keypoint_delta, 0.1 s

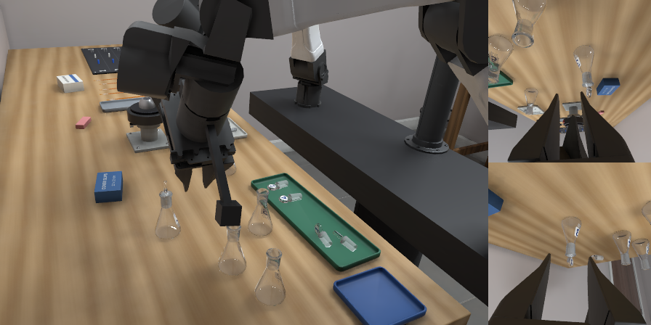R -84 301 614, -18 76 -63, 95 -3 -32, 44. L -53 292 482, -23 80 56, -92 1 -39, 25. Camera 417, 2 47 88, 100 -4 0

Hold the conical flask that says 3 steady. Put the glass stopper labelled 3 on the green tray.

R490505494508491483510490493 L490506490484485510482486515
